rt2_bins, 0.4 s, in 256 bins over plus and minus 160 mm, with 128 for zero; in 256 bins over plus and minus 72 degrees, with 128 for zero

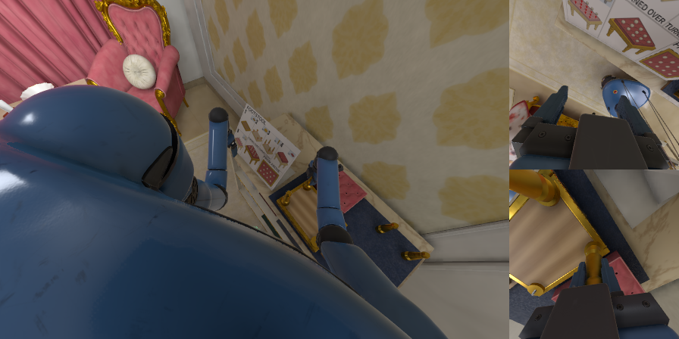R 553 9 136, 1 -2 -100, 74 67 0, 28. L 426 448 200, 0 0 -100, 0 -100 0, 94. Base. Camera 82 37 916, 40 28 -87, 57 -82 0

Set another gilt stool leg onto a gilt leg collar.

0 128 127 128 129 128 37 255 128 128 128 128 128 128 0 128 128 128
